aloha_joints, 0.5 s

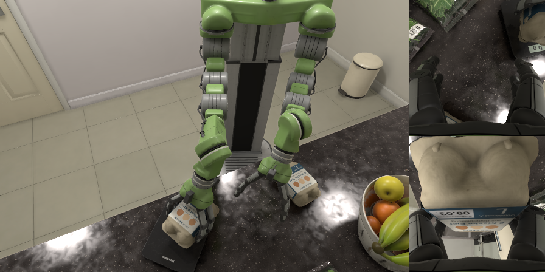R joints 3 61 27 30 124 117 84, 776 -301 96, 35 -30 -89, 65 76 0, 99, tips 18 -59 147, 18 56 147, -18 58 147, -18 -57 148. L joints -21 43 44 39 151 111 -136, 724 -79 113, 50 -32 -81, -54 -84 0, 126, tips 18 74 147, 18 -74 147, -18 -74 147, -18 74 147. Torso joints 584. Camera 1111 -242 860, -66 -1 -75, 0 100 -1
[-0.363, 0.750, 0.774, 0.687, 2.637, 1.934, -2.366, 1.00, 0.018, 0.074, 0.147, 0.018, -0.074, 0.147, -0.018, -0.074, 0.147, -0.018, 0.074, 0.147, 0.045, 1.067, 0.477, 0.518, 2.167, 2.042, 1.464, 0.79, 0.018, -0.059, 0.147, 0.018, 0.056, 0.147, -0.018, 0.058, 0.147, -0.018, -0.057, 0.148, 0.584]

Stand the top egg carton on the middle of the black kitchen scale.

[-0.451, 0.979, 0.477, 0.552, 2.698, 1.634, -2.133, 1.00, 0.018, 0.074, 0.147, 0.018, -0.074, 0.147, -0.018, -0.074, 0.147, -0.018, 0.074, 0.147, 0.098, 1.204, 0.248, 0.470, 2.256, 1.854, 1.617, 0.67, 0.018, -0.043, 0.148, 0.018, 0.033, 0.148, -0.018, 0.033, 0.148, -0.018, -0.033, 0.149, 0.584]
